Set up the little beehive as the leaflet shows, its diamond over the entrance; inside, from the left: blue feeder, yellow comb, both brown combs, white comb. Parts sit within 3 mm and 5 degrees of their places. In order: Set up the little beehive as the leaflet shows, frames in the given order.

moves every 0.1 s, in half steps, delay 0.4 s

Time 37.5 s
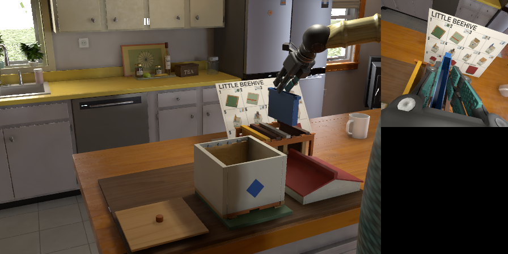C518 R577569576474575561592500538023e701505496

R435488416e449474505
R435488416
R435490416
R434488417
R434488417
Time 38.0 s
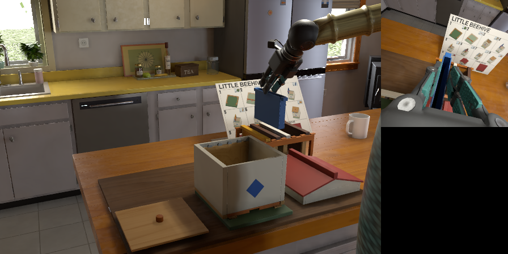C518 R559565554475574562593500538023e688496497

R435490416
R435488416
R437488417
R435488416e423476494
R435490416
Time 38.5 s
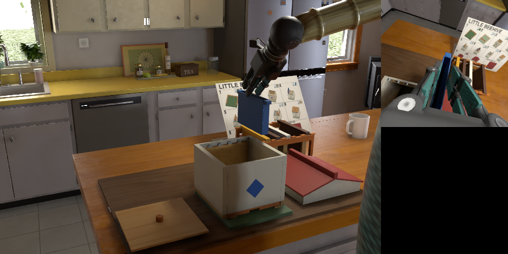C518 R541562531475574562593500538023e670487497

R437494420
R442500423
R453516436
R469542458
R483566480
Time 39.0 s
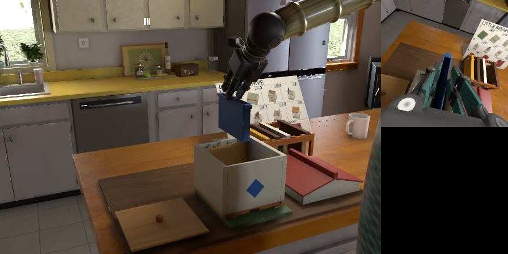C518 R524559508475574562593500538023e649479494

R495582494
R500588497
R501586498
R500572497
R501550498
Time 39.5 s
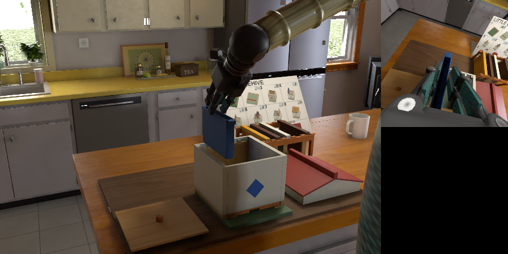C518 R514570496475574562593500538023e633481495

R501528498
hold
R500500500
hold
hold
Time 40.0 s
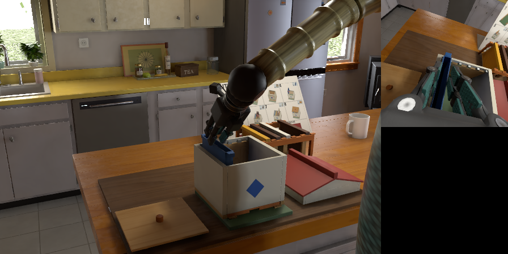C518 R514589496475574562593500538023e628489499

hold
R500506500503500500500
R500514500504498501500
R500514500504498501500
R500508500
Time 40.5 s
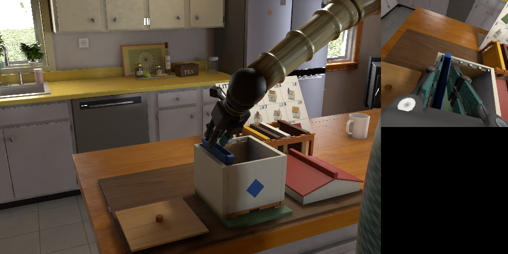C518 R514590496474574562592500538023e628489499

R501504496502500501500
R502504494
R501504496497500498500
R500504500494500498500
R499502502496500499500
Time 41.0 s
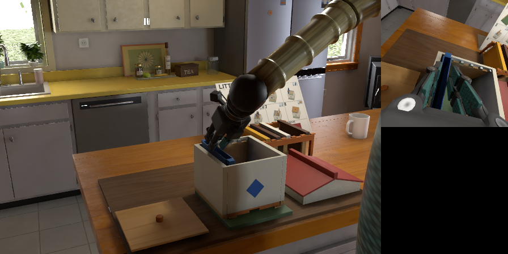C518 R514593496474573564592499539023e626491500

hold
hold
R498498499
R500498500500500500510
R500500500500500500507
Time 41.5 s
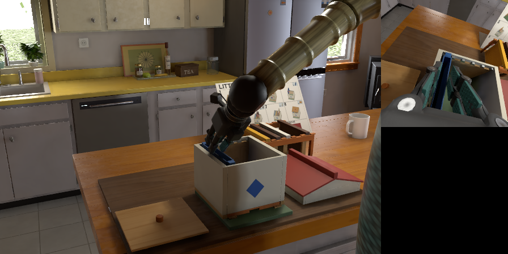C518 R515594496474574562592500539023e626491500

hold
R500500500
hold
hold
hold
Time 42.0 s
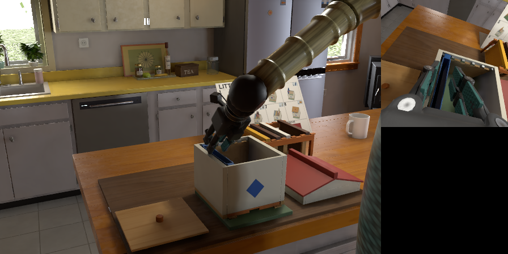C518 R515594496474574562592500539032e626491500

hold
R500478500
R502454504
R510446517
R521450535
R531470560
R540490578e571516515
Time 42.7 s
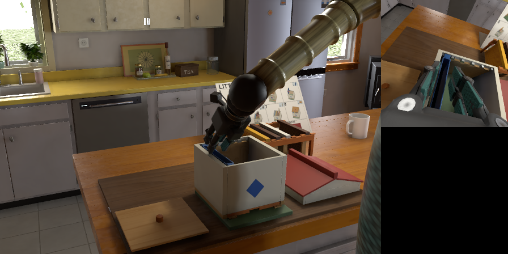C518 R514590496474574562592500539031e629489499

R542500588
R546502590
R547502589
R547504589
R546504590
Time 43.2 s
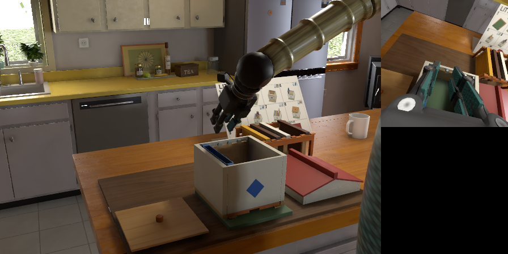C518 R522582511474574562592500539031e646489501

R546504590
R545502587
R547502589
R546502590
R546504590
